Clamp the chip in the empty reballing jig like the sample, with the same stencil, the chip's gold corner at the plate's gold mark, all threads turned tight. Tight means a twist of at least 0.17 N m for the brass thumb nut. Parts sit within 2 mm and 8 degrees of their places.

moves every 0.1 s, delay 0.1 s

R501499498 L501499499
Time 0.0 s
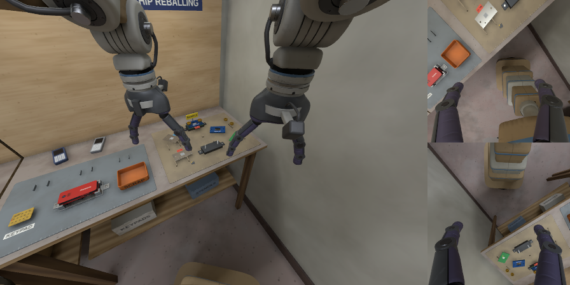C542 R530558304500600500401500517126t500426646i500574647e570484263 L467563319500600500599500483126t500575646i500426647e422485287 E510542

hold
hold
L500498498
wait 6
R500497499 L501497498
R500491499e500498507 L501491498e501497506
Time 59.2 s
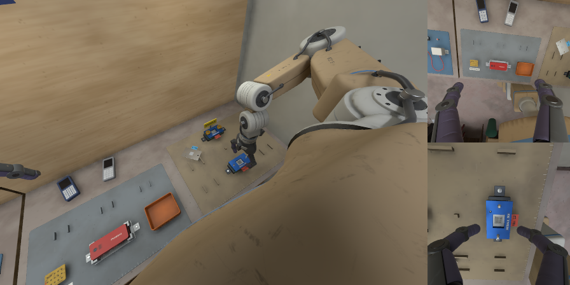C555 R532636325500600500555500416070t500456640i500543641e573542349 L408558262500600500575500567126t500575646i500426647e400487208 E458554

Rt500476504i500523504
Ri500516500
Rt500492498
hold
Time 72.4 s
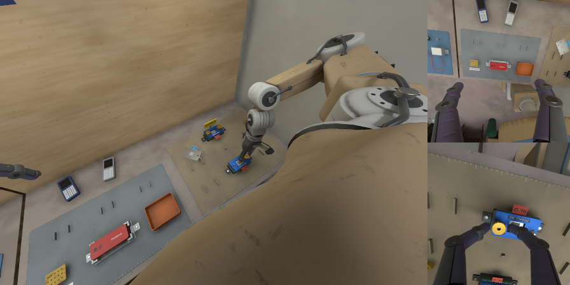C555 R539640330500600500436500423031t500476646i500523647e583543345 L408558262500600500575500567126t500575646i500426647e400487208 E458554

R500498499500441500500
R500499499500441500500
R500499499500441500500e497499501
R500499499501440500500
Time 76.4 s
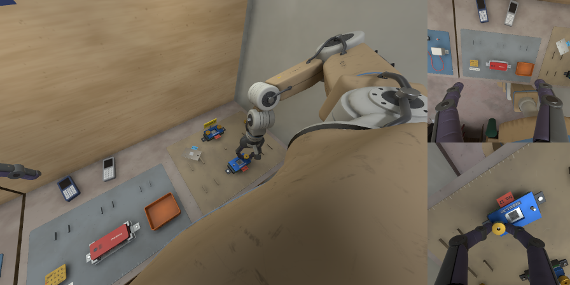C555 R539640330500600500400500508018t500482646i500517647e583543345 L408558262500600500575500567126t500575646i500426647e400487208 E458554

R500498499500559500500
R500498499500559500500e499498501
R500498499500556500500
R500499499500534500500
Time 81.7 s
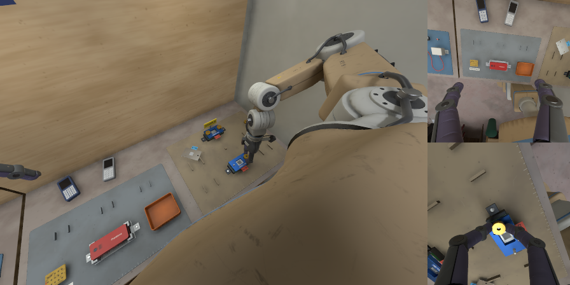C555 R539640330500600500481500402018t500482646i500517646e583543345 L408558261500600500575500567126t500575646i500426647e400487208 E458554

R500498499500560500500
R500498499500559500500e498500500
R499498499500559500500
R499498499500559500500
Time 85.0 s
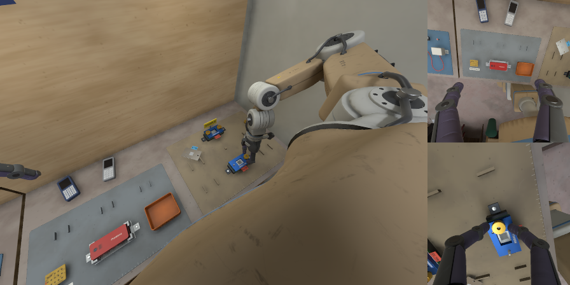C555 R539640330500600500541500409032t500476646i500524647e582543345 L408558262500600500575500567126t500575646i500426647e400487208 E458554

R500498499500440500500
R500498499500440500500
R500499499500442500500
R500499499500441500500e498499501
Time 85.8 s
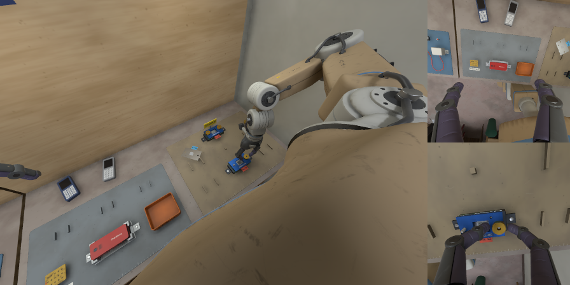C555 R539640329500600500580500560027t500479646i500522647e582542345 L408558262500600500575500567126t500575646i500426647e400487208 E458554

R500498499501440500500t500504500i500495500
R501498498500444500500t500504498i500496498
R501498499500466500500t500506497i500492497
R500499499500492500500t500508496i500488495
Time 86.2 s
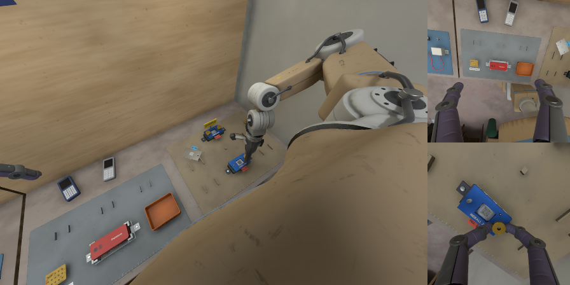C555 R539640330500600500517500599020t500482647i500519647e582542345 L408559262500600500575500567126t500575646i500426647e400487208 E458554

R500498499500523500500
R500498499500547500500t500509497e498498501
R500498499500556500500
R500498499500559500500
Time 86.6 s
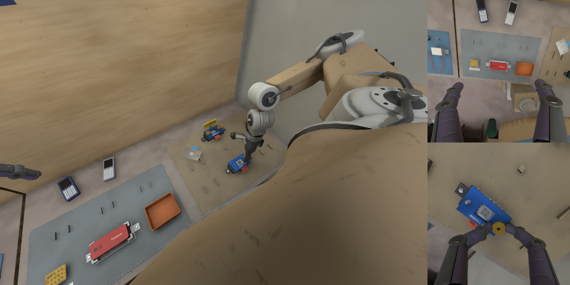C555 R539640330500600500541500591018t500482645i500517646e582542345 L408558262500600500575500567126t500575646i500426647e400487208 E458554

R500498499501559500500
R500498499501559499500
R500498499500560500500e498498501
R500498499500559500500
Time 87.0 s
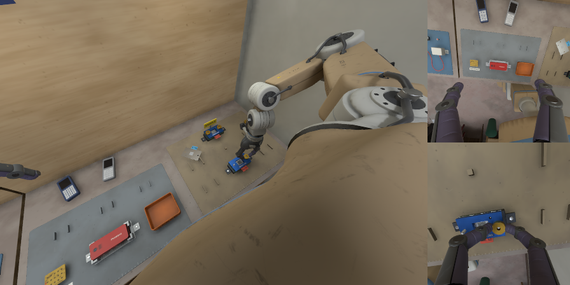C555 R539640330500600500599500515018t500483646i500517646e582542345 L408558262500600500575500567126t500575646i500426647e400487208 E458554

R500498498500560500500
R500498498500559500500
R500498499500560500500
R500498499500560500500e499498501
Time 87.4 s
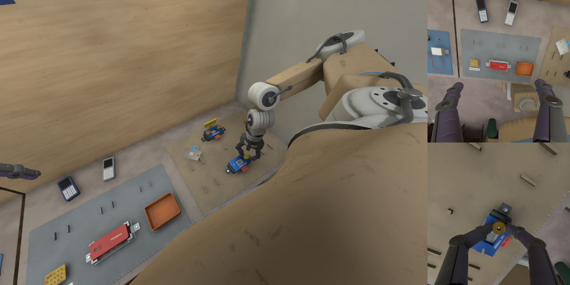C555 R539640330500600500573500432018t500483646i500518646e583543345 L408558261500600500575500567126t500575646i500426647e400487208 E458554

R500498498500559500500
R500498498500560499500
R500498498500560499500
R500498498500559500500
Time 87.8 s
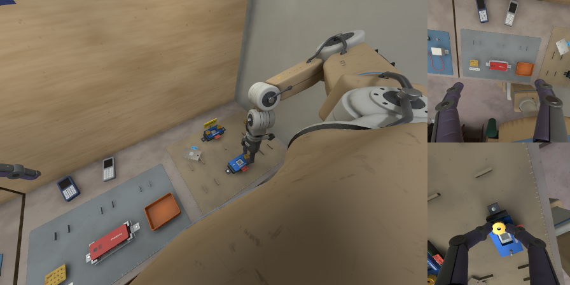C555 R539640330500600500492500400018t500483646i500518646e582543345 L408558261500600500575500567126t500575646i500426647e400487208 E458554

R500498498500559500500
R500498499500560500500e498497501
R500498499500559500500
R500498499500559500500
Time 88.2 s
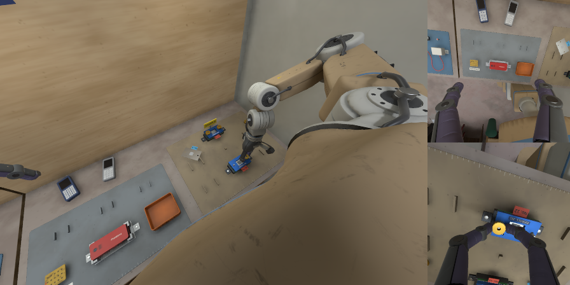C555 R539640330500600500418500443018t500483646i500518646e582543345 L408558261500600500575500567126t500575646i500426647e400487208 E458554

R500498498500560500500
R500498499500559500500
R499498499500560500500
R499498499501559500500e497498502
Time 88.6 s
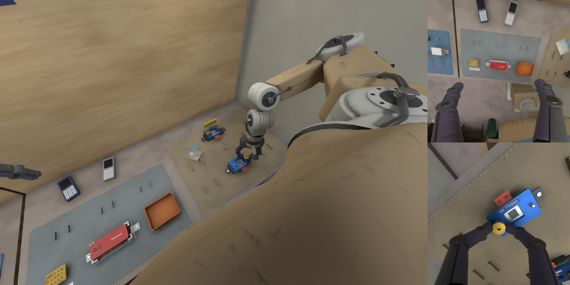C555 R539640330500600499405500530018t500483646i500518646e583544345 L408558261500600500575500567126t500575646i500426647e400487208 E458554

R500498499501558500500
R500498499500555500500
R500498499500535500500
R500498499500513500500
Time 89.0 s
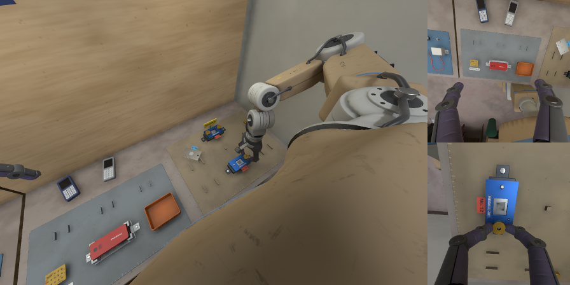C555 R539640330500600500456500590018t500483646i500518646e583544345 L408558262500600500575500567126t500575646i500426647e400487208 E458554

hold
hold
Rt500506498i500491497
R500498499500495500500t500502499i500497499
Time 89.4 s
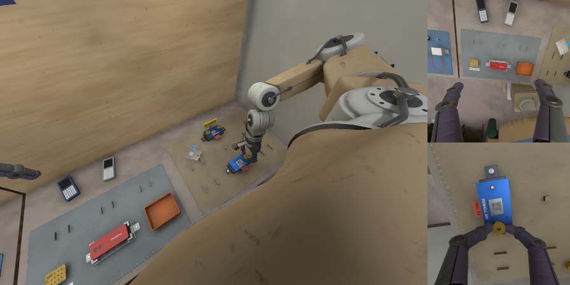C555 R539640330500600500461500592018t500483646i500518646e583544345 L408558262500600500575500567126t500575646i500426647e400487208 E458554

R500498499500475500500t500499500i500501500
R500498499500454500500t500497500i500503500
R500498498500443500500t500496500i500505500
R500498498500441500500e497497502
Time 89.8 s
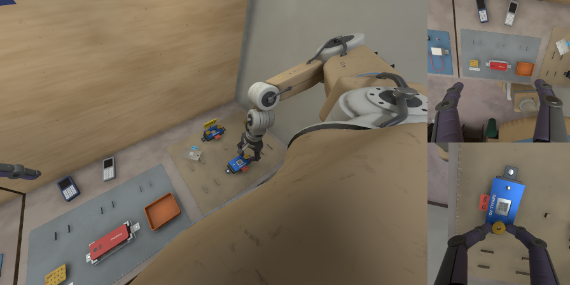C555 R539640330500600500423500564024t500479646i500520646e583544345 L408558262500600500575500567126t500575646i500426647e400487208 E458554

R500498499500440500500t500498500i500502500
R500498499500440500500t500498500
R500499499500441500500i500501500
R500499499500440501500
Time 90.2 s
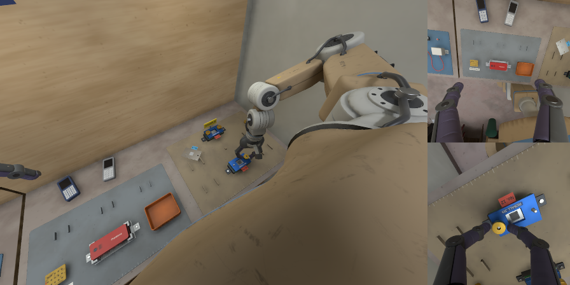C555 R539640330500600500405500470030t500476646i500523646e583543345 L408558262500600500575500567126t500575646i500426647e400487208 E458554

R500499498500440500500e498498502
R500498498501441500500
R499498499501442500500i500500501
R500499499500442500500
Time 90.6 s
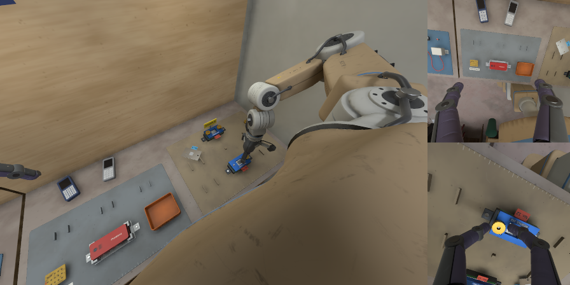C555 R539640330500600500455500411031t500476646i500523646e582543345 L408558261500600500575500567126t500575646i500426647e400487208 E458554

R501499499500440500500e497496501
R501498498500440500500
R500498498500440500500
R500499498500440500500
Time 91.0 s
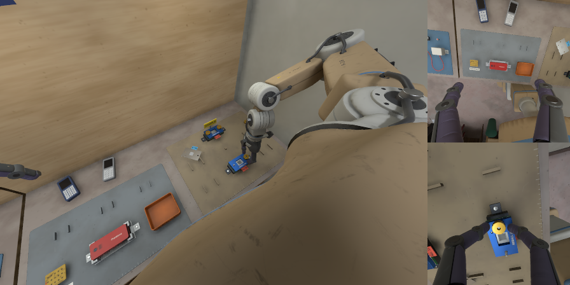C555 R539640329500600500552500414031t500476646i500524647e582542345 L408558262500600500575500567126t500575646i500426647e400487208 E458554

R499498499500441500500
R500498499500440500500
R500499499500441500500
R500499499500441501500e499498500
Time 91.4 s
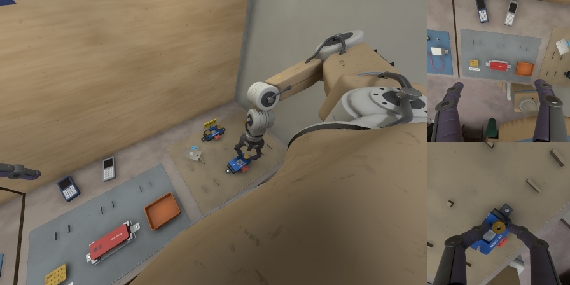C555 R539640330500600500597499475031t500476646i500524647e582543345 L408558262500600500575500567126t500575646i500426647e400487208 E458554

R500498499500441501500
R500498499501440500500t500505500i500494500
R500498498501441500500
R500498498500440500500t500505500i500494500e498498501
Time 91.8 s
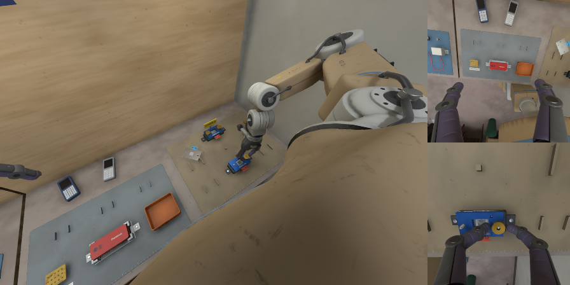C555 R539640330500600500573500569024t500479646i500520647e582543345 L408558262500600500575500567126t500575646i500426647e400487208 E458554

R500499499500441500500t500501500i500497499
R500499499500446500500t500504498i500493497
R500498499500467500500t500507497i500489495
R500498499500492500500t500508497i500488495
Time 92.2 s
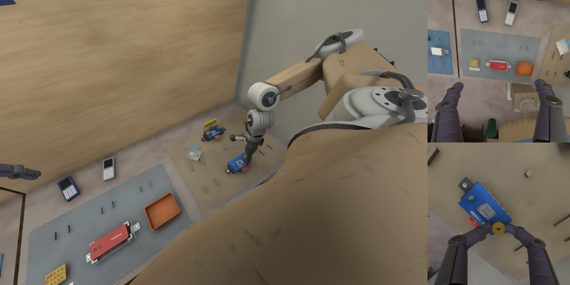C555 R539640330500600500511500599020t500481646i500518646e582542345 L408558262500600500575500567126t500575646i500426647e400487208 E458554

R500498498500523500500
R500498498500546500500
R500498499500556500500e499498501
R500498499500559500500
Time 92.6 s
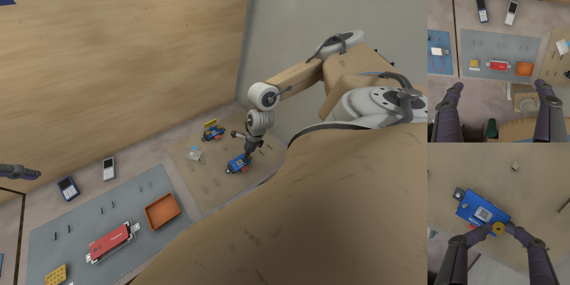C555 R539640330500600500561500579018t500482645i500517646e582542345 L408558261500600500575500567126t500575646i500426647e400487208 E458554

R500498498500558500500
R500498498500559500500
R500498499500559500500
R500498499500559500500e497497501
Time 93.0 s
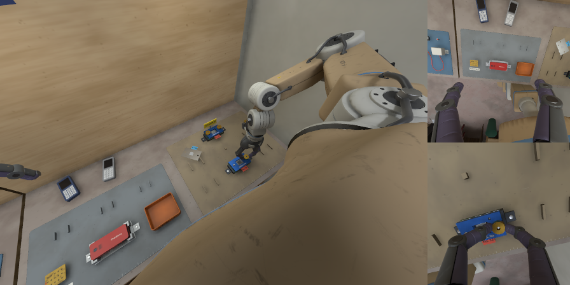C555 R539640330500600500599500514018t500482645i500517646e583543345 L408558261500600500575500567126t500575646i500426647e400487208 E458554

R500498498501559499500
R499498499501560499500
R500498499500560500500
R500498499500559500500
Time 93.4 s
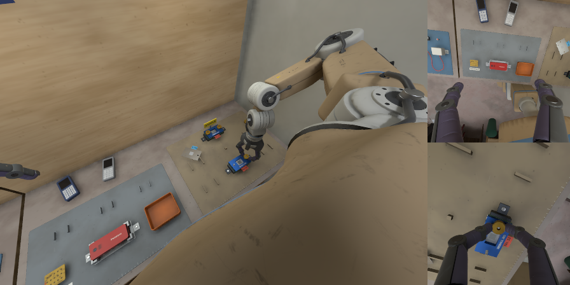C555 R539640330500600500573500431018t500482645i500517646e582542345 L408558261500600500575500567126t500575646i500426647e400487208 E458554

R500498499500559500500
R500498499500559500500
R500498499500560500500e497498500
R500498499500560500500
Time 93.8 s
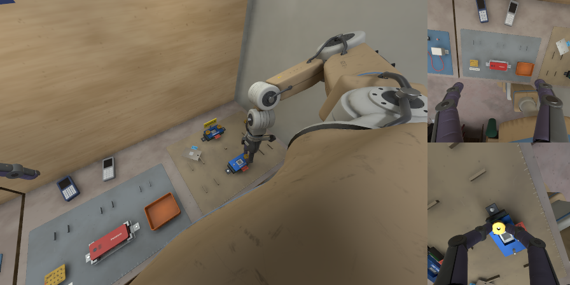C555 R539640330500600500492500400018t500482645i500517646e583543345 L408558261500600500575500567126t500575646i500426647e400487208 E458554

R500498499500558500500
R500498499500560500500
R500498499500559500500
R500498499500560500500e497500500
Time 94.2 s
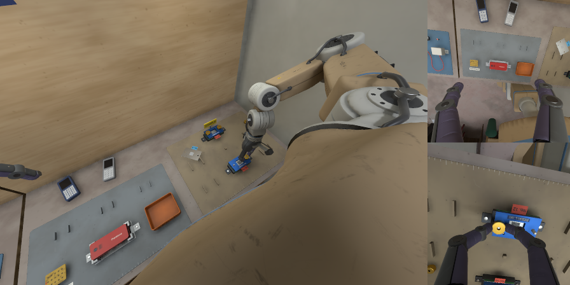C555 R539640330500600500417500444018t500482645i500517646e583543345 L408558262500600500575500567126t500575646i500426647e400487208 E458554

R500498499500559500500
R500498499500559500500
R500498498500559500500
R500498498500559500500e497498501
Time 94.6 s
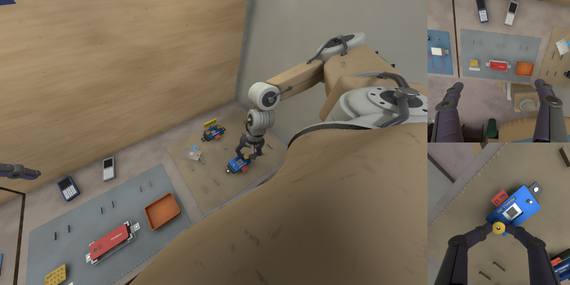C555 R539640330500600500408500540019t500482645i500517646e583544345 L408558262500600500575500567126t500575646i500426647e400487208 E458554

R500498498500559500500
R500498499500557500500
R501498499500535500500
hold
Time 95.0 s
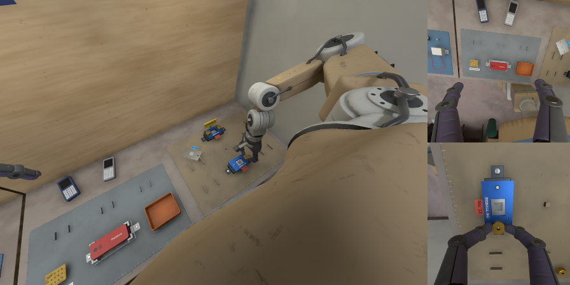C555 R539640330500600500456500590019t500482645i500517646e583543345 L408558262500600500575500567126t500575646i500426647e400487208 E458554

hold
hold
Rt500506498i500492498
R500499499500496500500t500502499i500497499
R500499499500476500500t500499500i500501500
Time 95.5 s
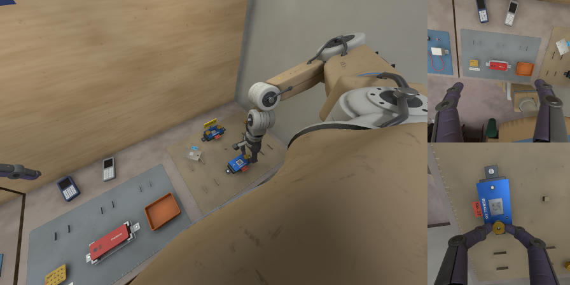C555 R539640330500600500458500591019t500482645i500517646e583544345 L408558261500600500575500567126t500575646i500426647e400487208 E458554

R500498498500454500500t500497500i500503500
R500498498500444500500t500496500i500504500
R500499499500445500500t500503500i500495499e496499501
R500499499501466500500t500514496i500480493
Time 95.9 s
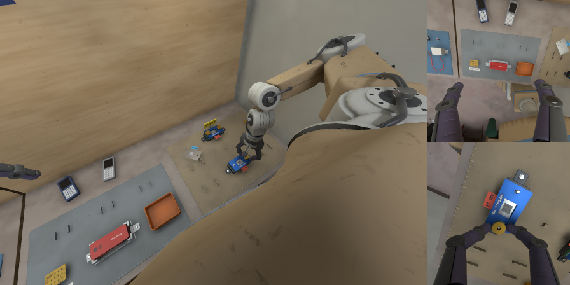C555 R539640329500600499411500546026t500478645i500521646e583544344 L408558262500600500575500567126t500575646i500426647e400487208 E458554

R499498499501488500500t500523491i500468485
Rt500523489i500466482
R500498499500504500500t500524488i500466481
R500498498500524500500
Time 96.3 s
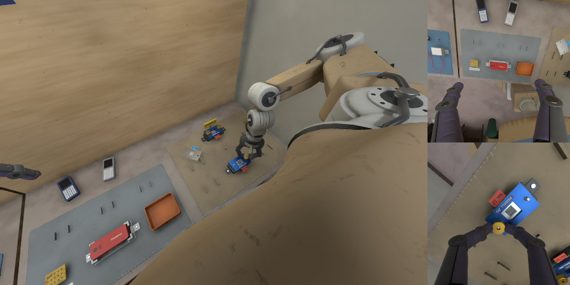C555 R539640330500600500405500530017t500483645i500516645e583543345 L408558261500600500575500567126t500575646i500426647e400487208 E458554

R500498498500546500500
R500498499500558500500
R500498499500556500500e499498501
R500498498500535500500
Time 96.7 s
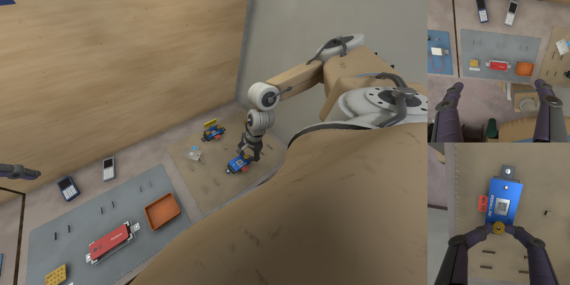C555 R539640330500600500442500582017t500483645i500516645e583544345 L408558261500600500575500567126t500575646i500426647e400487208 E458554

R500498499500513500500
hold
hold
Rt500512495i500482492
Rt500499500i500499500
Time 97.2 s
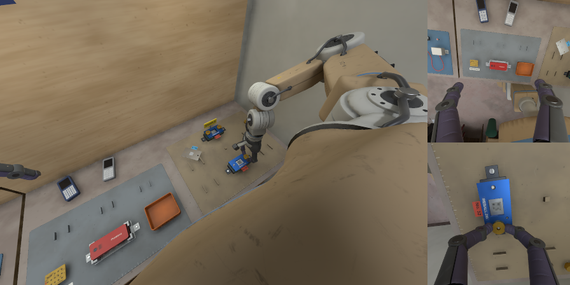C555 R539640330500600500459500591017t500483645i500516645e583543345 L408558261500600500575500567126t500575646i500426647e400487208 E458554

Rt500498500i500502500
R500498498t500496500i500504500
R500495498t500493500i500508500
R500491499t500492500i500509500
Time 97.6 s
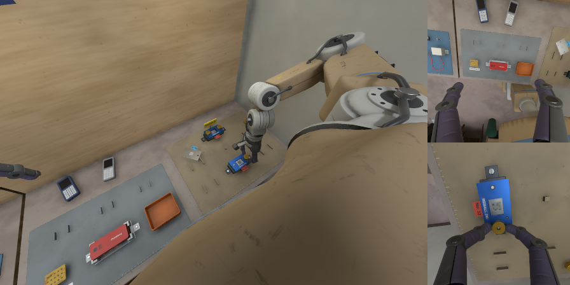C555 R539640330500600500460500592025t500479645i500520646e583543345 L408558262500600500575500567126t500575646i500426647e400487208 E458554

R501488504500495500500t500495501i500506501
R502487511500487500500
R504490523500475500500
R505495534501463500500
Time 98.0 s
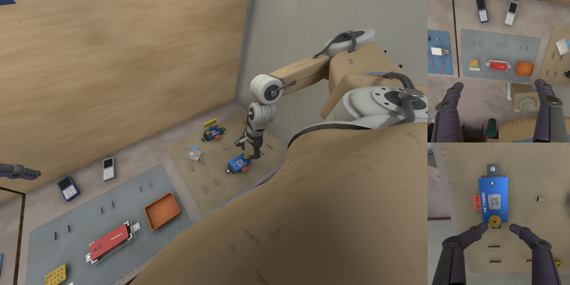C555 R540635336500600500442500581038t500472646i500527647e587541343 L408558262500600500575500567126t500575646i500426647e400487208 E458554

R507498541501455500500
R507499545500451500500
R507499545500450500500
R507498545501450500500e490495506
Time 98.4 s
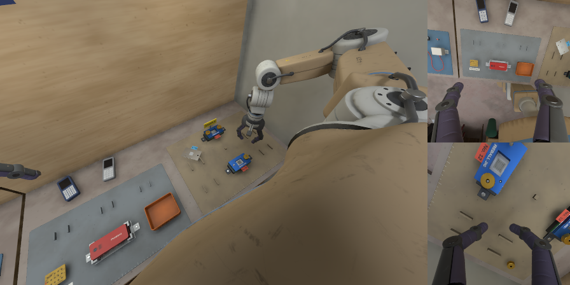C555 R543635355500600499403500524038t500472646i500527647e588540342 L408558262500600500575500567126t500575646i500426647e400487208 E458554

R507498545502449500500
R507498545501449500500
R507498545501450500500
R507499545501450500500
